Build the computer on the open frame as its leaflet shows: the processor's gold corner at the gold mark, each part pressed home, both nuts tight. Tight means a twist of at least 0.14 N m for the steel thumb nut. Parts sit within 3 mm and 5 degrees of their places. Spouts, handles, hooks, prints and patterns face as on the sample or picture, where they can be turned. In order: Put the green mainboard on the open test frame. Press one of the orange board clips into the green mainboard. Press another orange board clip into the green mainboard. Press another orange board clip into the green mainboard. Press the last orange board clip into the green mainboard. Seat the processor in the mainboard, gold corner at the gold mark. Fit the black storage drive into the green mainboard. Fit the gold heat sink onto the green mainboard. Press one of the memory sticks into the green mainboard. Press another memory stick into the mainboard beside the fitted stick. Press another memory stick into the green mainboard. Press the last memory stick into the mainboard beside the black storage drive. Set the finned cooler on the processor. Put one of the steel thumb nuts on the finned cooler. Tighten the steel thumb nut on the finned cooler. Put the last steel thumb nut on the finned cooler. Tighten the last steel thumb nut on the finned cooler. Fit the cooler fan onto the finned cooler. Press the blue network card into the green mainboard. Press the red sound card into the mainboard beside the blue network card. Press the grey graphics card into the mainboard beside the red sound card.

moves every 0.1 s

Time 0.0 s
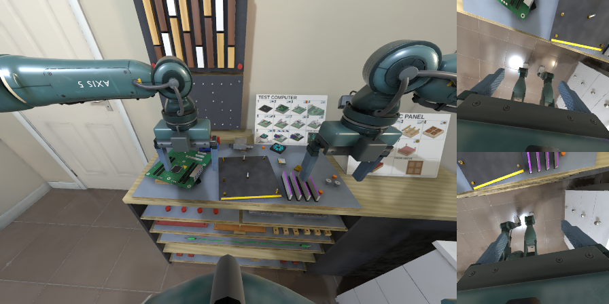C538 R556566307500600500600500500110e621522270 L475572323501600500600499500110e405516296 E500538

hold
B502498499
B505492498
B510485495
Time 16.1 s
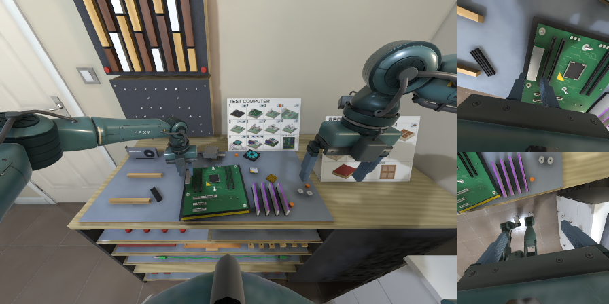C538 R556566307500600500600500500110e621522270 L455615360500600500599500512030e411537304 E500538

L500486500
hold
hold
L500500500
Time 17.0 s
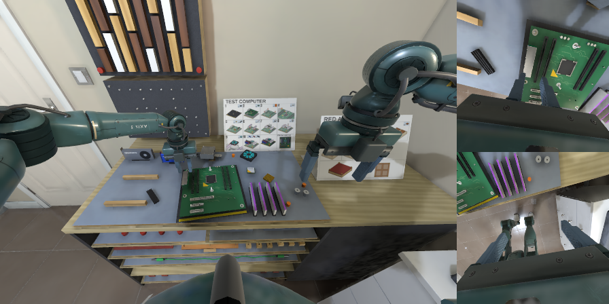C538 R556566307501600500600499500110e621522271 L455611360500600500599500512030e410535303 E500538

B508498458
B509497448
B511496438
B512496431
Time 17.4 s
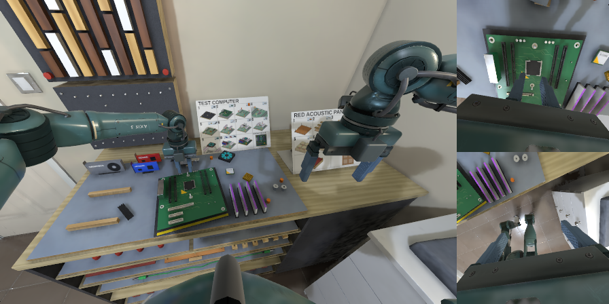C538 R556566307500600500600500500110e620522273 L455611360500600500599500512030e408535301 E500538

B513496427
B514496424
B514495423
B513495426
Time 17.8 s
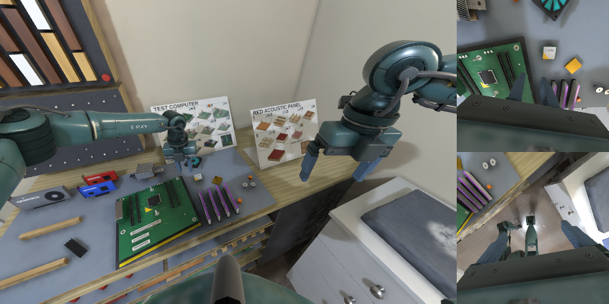C538 R556566307500600500600500500110e619522273 L455612360500600500599500512030e408535301 E500538

B513496430
B512496435
B510497444
B508497453
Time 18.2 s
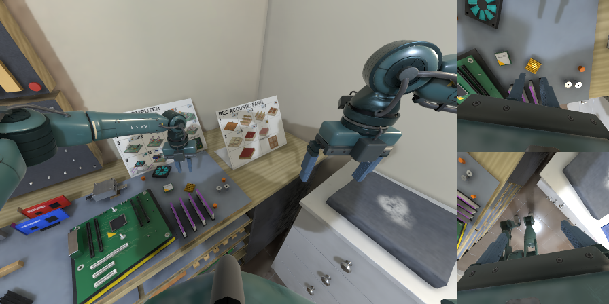C538 R556566307500600500600500500110e620522272 L455611360500600500599500512030e409535302 E500538

B506498465
B504499477
B502500489
hold
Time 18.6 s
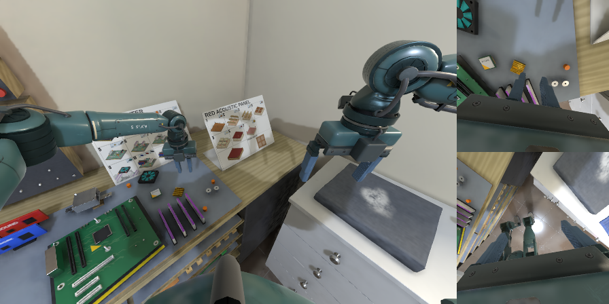C538 R556566307500600500600500500110e621522270 L455611360500600500599500512030e411535304 E500538

hold
hold
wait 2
E513502
E540506
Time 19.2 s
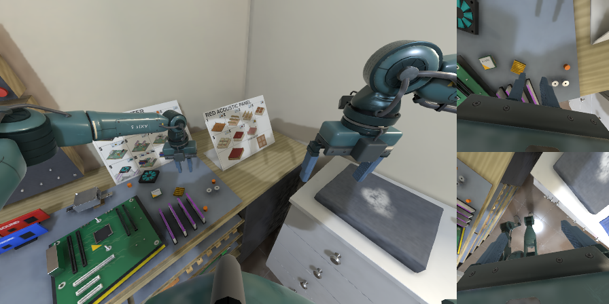C538 R557566306500600500600500499110e621522269 L457611360500600500599500511030e411535305 E500538

E575511
E605515
E623517
E624517
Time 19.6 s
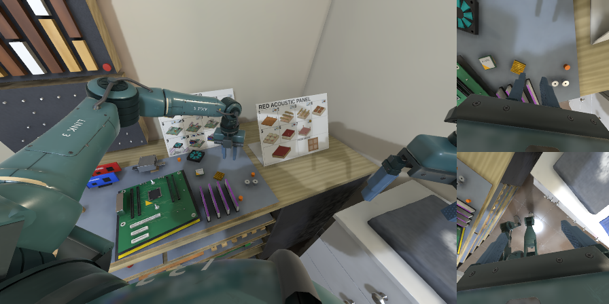C541 R582565279500600500592500461110e628521220 L510610367500600500596500472030e447534333 E523541

E608515
E578511
hold
hold
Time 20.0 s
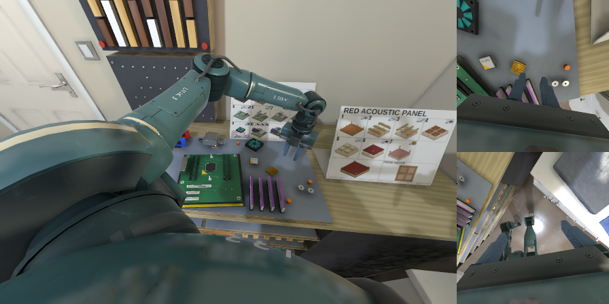C545 R595564244500600500571500429110e615519172 L562609353500600500578500438030e491533345 E545544

hold
hold
hold
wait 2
L496501504500499500504
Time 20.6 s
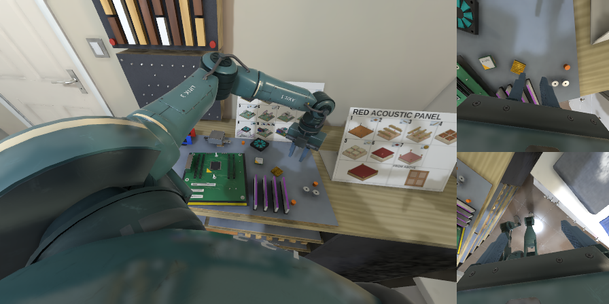C545 R596564242500600500569500428110e614519170 L564609352500600500577500436030e493533345 E546544

L491503509500497500500
L484506517500495500500
L477508525500493500500
L471510532500490500500
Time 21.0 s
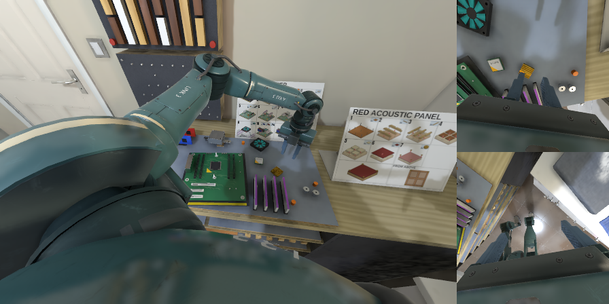C545 R596564242500600500569500428110e614519170 L558611359500600500581500442034e487534348 E546544

L466512537500489500500
L464513539500488500500
L464513539500488500500
L465512538501488500500e481506504
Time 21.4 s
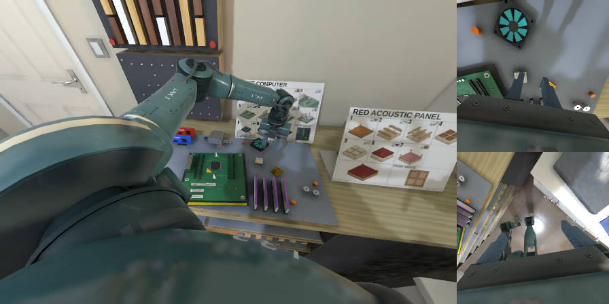C545 R596564242500600500569500428110e614519170 L542617375500600500590500457034e476538351 E546544

L466512538501489500500e483504502
L465513539500489500500
L465513539500488500500
L468511534500489500500
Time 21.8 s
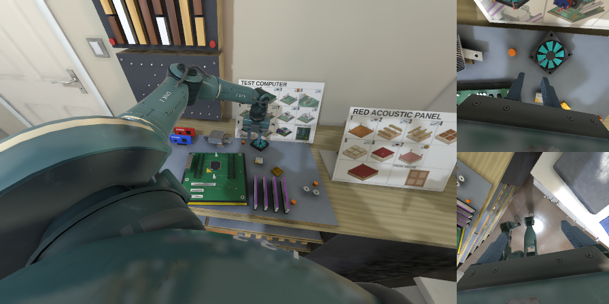C545 R596563242500600500569500428110e614519170 L527622392500600500596500473034e470541351 E546544

L473509529501491500500
L482506520501494500500
L489504512500497500500
L495502506
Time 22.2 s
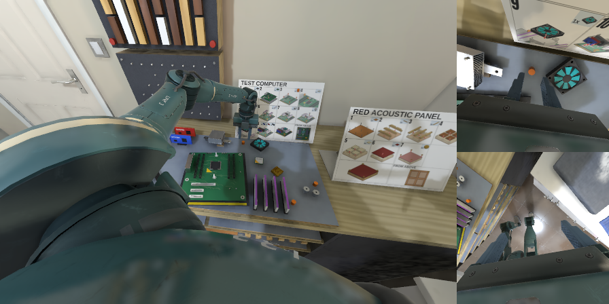C545 R596563242500600500569500428110e614519170 L518625401500600500598500483034e469544351 E546544

hold
hold
hold
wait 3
L500504500
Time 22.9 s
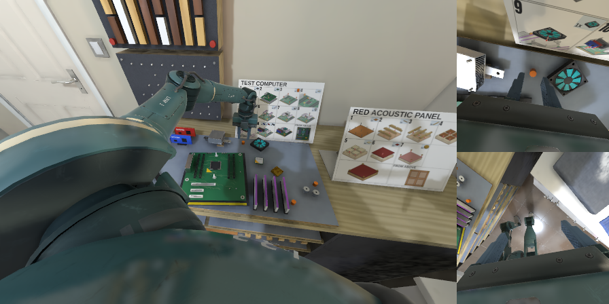C545 R596563242500600500569500428110e614519170 L518625401500600500599500483034e469544351 E546544

L500509500
L501515500
L501518500
L501516500
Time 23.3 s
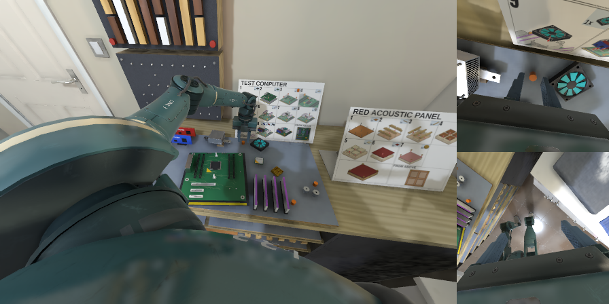C545 R596563242500600500569500428110e614519170 L518631401500600500598500483034e471547351 E546544

L500511500
L500506500
hold
L500500500
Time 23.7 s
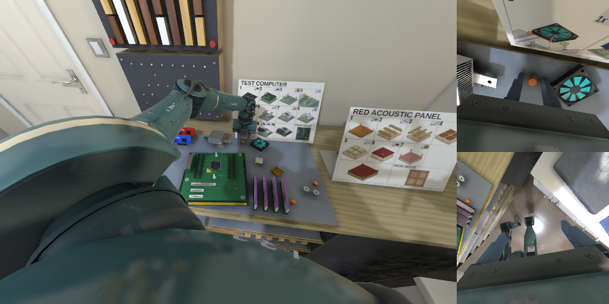C545 R596563242500600500569500428110e614519170 L518634401500600500598500483034e472549351 E546544

L500500500500499500466
hold
hold
hold
hold
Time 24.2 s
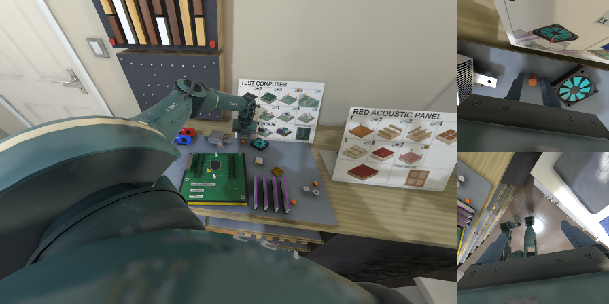C545 R596563242500600500569500428110e614519170 L518634401500600500599500484034e472549351 E546544

hold
hold
hold
hold
hold
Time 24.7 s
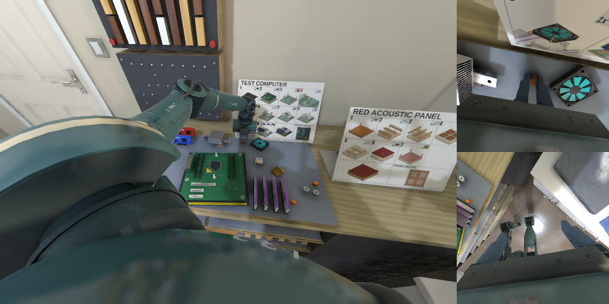C545 R596563242500600500569500428110e614519170 L518634401500600500599500484014e472549351 E546544

L500494500
L499487499500501500500
L498479495500503500500
L497475489500506501500
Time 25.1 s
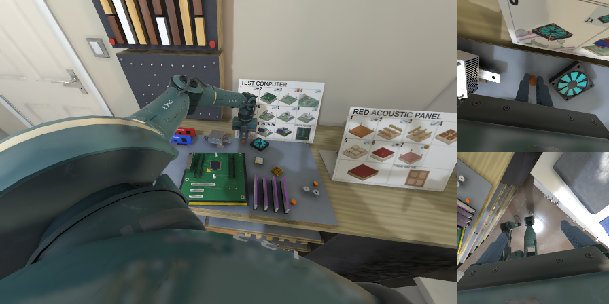C545 R596563242500600500569500428110e614519170 L518629400500600500598500482014e469546351 E546544

L495481480500512501500
L494490472500517500500e474484501
L493496468499519500500
L493498468499519500500
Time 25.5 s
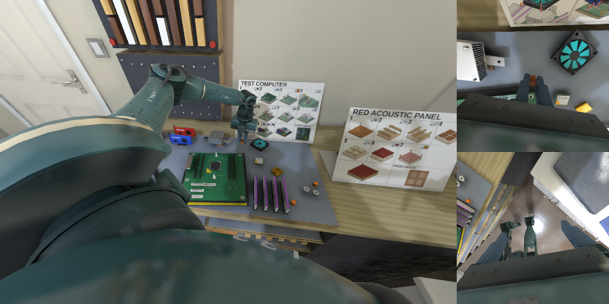C545 R596564242500600500569500428110e614519170 L516623390500600501592501460014e459540352 E546544

L493500468500518500500
L493500470500517500500
L495499477499513500500
L497499485499509500500
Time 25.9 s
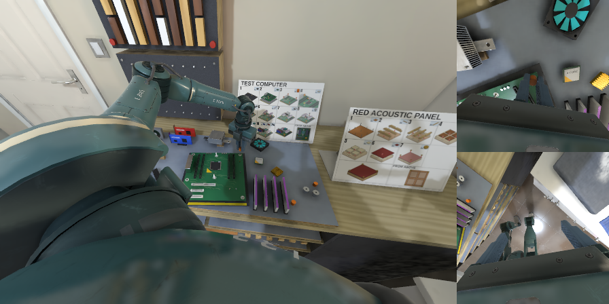C545 R596564242500600500569500428110e614519170 L513623377500600501579500439014e450538351 E546544

L498500493
hold
hold
hold
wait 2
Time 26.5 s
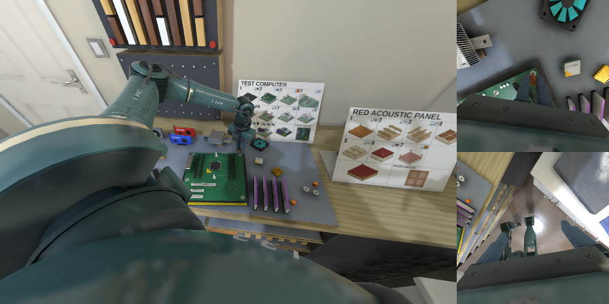C545 R596564242500600500569500428110e614519170 L513623376500600500577500436014e449538350 E546544

hold
L500504500
L500508500
L500511500
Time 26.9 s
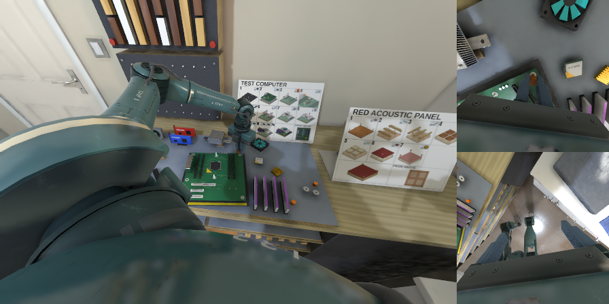C545 R596564242500600500569500428110e614519170 L512625375500600500577500436014e450539351 E546544

L501511500
L500511500
L499511499
L498510499500500501500
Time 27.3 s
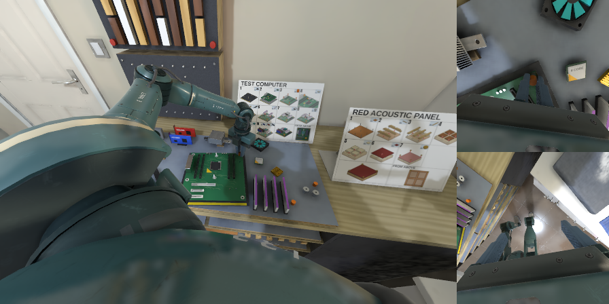C545 R596564242500600500569500428110e614519170 L513628376500600501577500436014e451540351 E546544

L498513499
L497514499
hold
hold
L497515498
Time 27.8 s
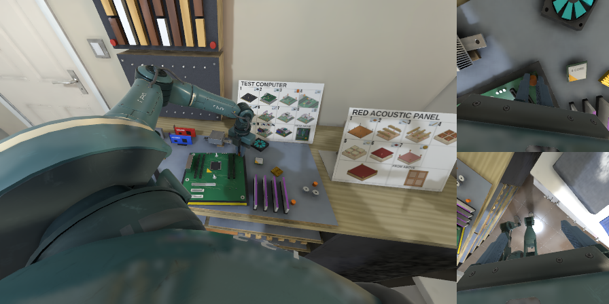C545 R596564242500600500569500428110e614519171 L513629376500600501577501436014e451541351 E546544

L497517498
hold
hold
L498512498
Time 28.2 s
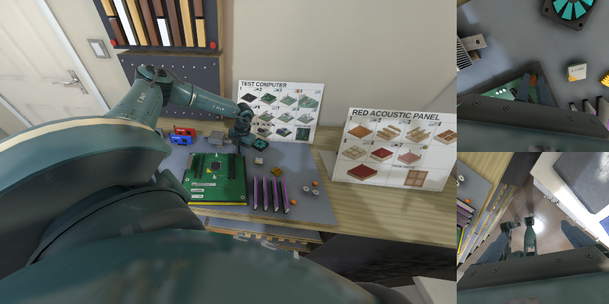C545 R596564242500600500569500428110e614519171 L513629376500600501577501436014e451541352 E546544

L498508499
L499503499499500500500
L500499500
L500498500
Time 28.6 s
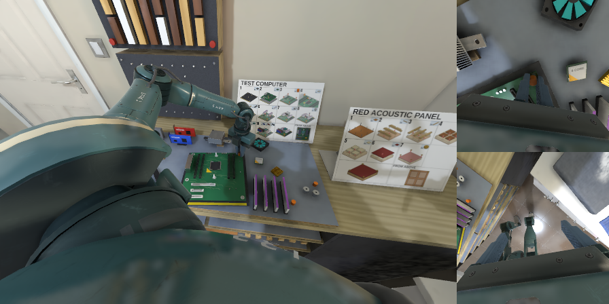C545 R596564242500600500569500428110e614519170 L512628375500600500577501436014e451540351 E546544

hold
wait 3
L500497500500500500510
L500497500500500500509
hold
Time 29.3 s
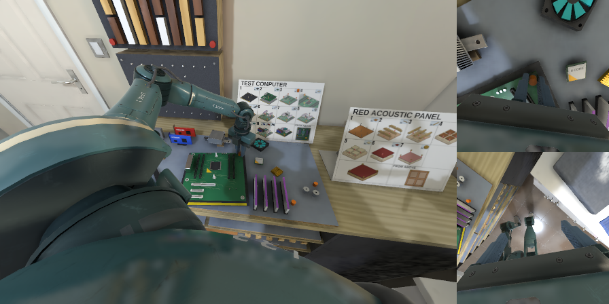C545 R596564242500600500569500428110e614519170 L513628376500600501577501436023e450540351 E546544

hold
L500501500
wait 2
L500495500
L502489499e499492499
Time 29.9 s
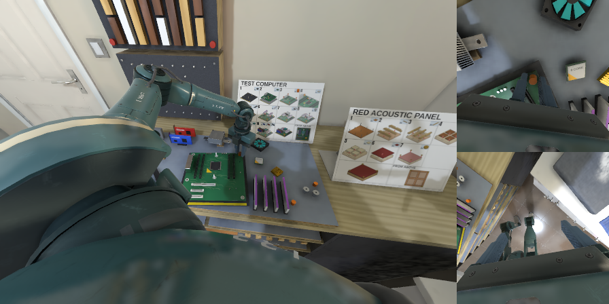C545 R596564242500600500569500428110e614519170 L513627375500600500577501436023e450540351 E546544

L508483496500499500500
L515482492500497500511
L527489486500495500500
L537497481500492500500
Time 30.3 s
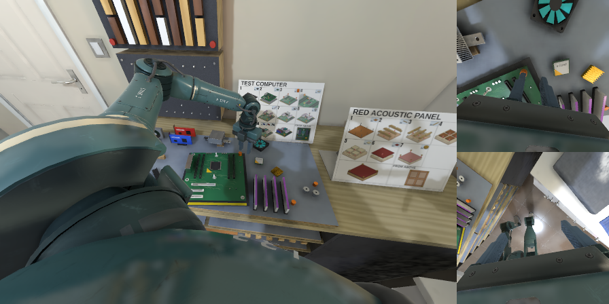C545 R596564242500600500569500428110e614519170 L520620372500600501580500440034e454537351 E546544

L543503477500491500500
L546504476500491500500
L547504475500491500500e546500498
L547503476500490500500
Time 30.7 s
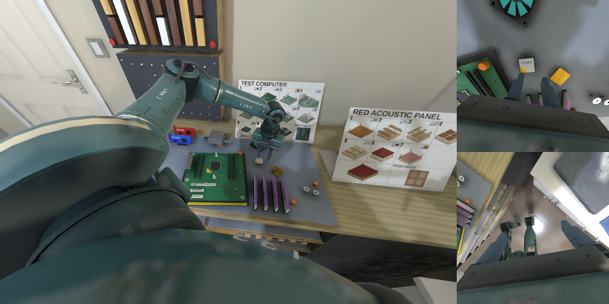C545 R596564242500600500569499428110e614519170 L539622362499600500587501451034e472537351 E546544

L549503476500490500500
L547504476500491500500
L547504475500491499500
L548503475500490499500
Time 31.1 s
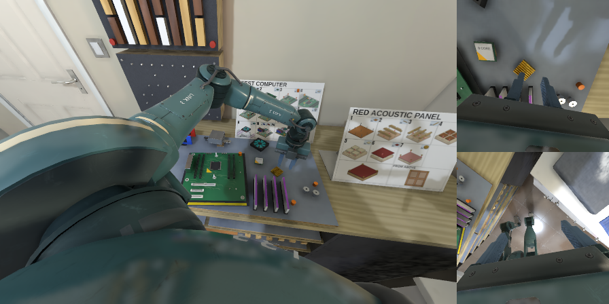C545 R596564242501600500569499428110e614519170 L560623351499600500594501465034e492540346 E546544

L547504475500490499500
L547504476500491499500
L542504479500492500500
L535502482501493500500
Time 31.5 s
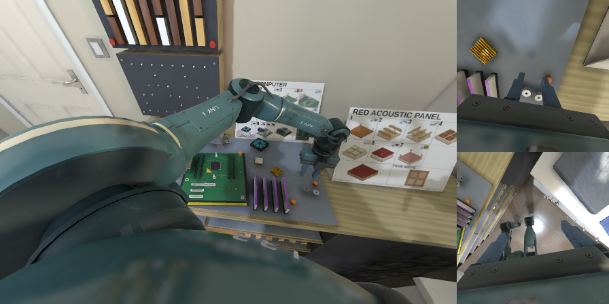C545 R596564242500600500569499428110e614519170 L580625341500600500598500478034e510545336 E546544

L524501487501495499500
L515501492500497499500
L507501497
hold
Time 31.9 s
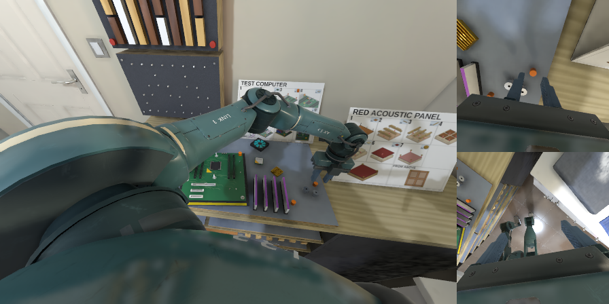C545 R596564242500600500569500428110e614519170 L587626337500600500599500483034e517547330 E546544

hold
hold
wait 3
L500504501
L500509502
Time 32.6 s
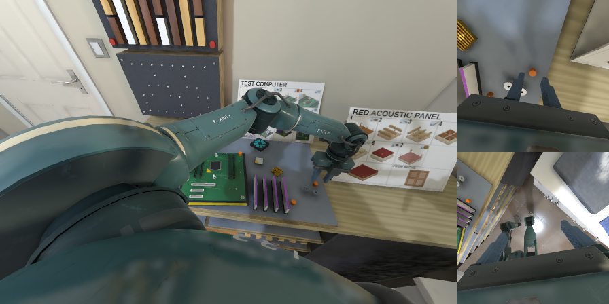C545 R596564242500600500569500428110e614519170 L587626337500600500599500483034e517547330 E546544

L500515502
L500517501
L500516500
L500511500
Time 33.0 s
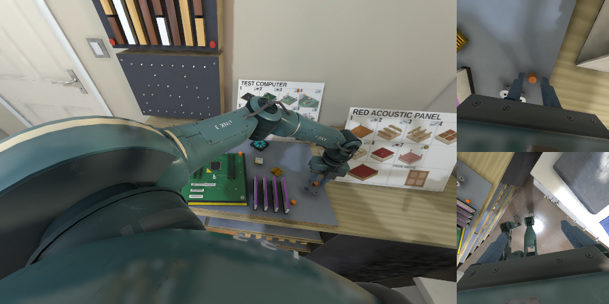C545 R596564242500600500569500428110e614519170 L587633338500600500599500483034e518552328 E546544

L500506500
hold
hold
L500500500500500500466
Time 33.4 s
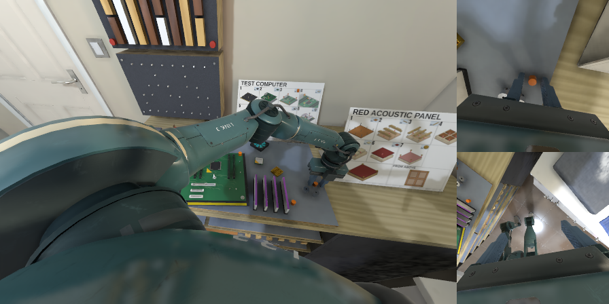C545 R596564242500600500569500428110e614519170 L587634338500600500599500483034e518553328 E546544

hold
hold
hold
hold
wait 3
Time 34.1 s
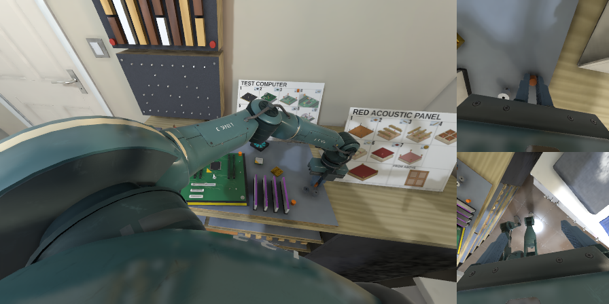C545 R596564242500600500569500428110e614519170 L587634338500600500599500483015e518553328 E546544

L500494501
L499488500
L494479499
L487475497e487475516
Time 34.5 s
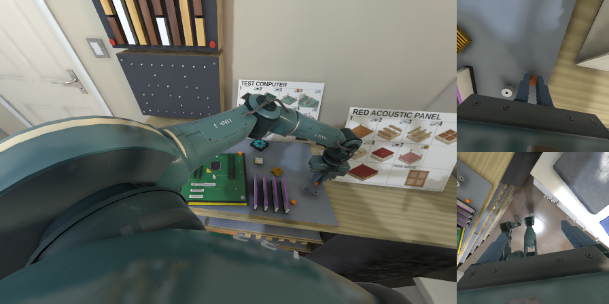C545 R596564242500600500569500428110e614519170 L586629338500600501599500483015e516549330 E546544

L474478495e476474523
L462486491
L452492490
L449494489
